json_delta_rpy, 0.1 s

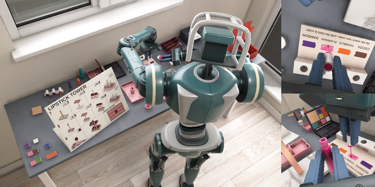R 516 106 138, 9 95 -29, 100 -9 0, 16. L 580 185 97, -1 2 -100, -51 86 2, 16. Base. Camera -686 321 1366, 60 -5 -80, -4 -100 2

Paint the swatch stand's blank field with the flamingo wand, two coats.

{"right": {"grip": 0.00}, "left": {"position": {"x": 0.5, "y": -2.1, "z": 0.0}, "grip": 0.00}}
